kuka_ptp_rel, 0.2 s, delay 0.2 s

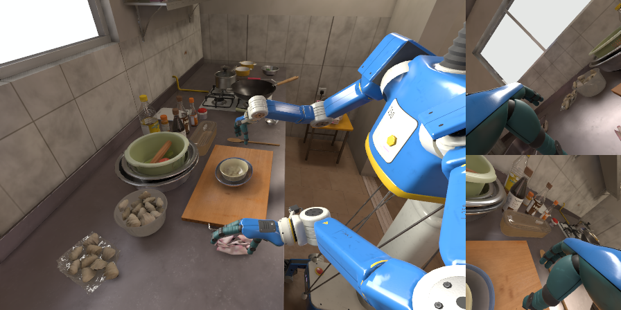R joints 27 30 -22 99 2 -103 77, 594 -282 143, 1 1 -100, 58 -81 0, 65, tips 15 1 124, 21 81 126, 4 81 125. L joints 47 77 -90 129 -25 -76 119, 526 291 173, 58 11 -81, -79 -16 -59, 96, tips 15 13 123, 22 -106 124, 4 -106 125. Torso joints 769. Base. Camera 460 636 734, 15 -79 -60, -98 -19 0

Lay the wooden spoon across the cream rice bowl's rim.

R: PTP_REL {A1 -0.62, A2 1.35, A3 3.85, A4 -3.24, A5 -0.02, A6 0.08, A7 1.42}
R: GRIP(35.3)
R: SET_thumb({thumb_x 0.0, thumb_y 6.9, thumb_z 0.0})
R: SET_index({index_x 0.0, index_y -3.7, index_z 0.1})
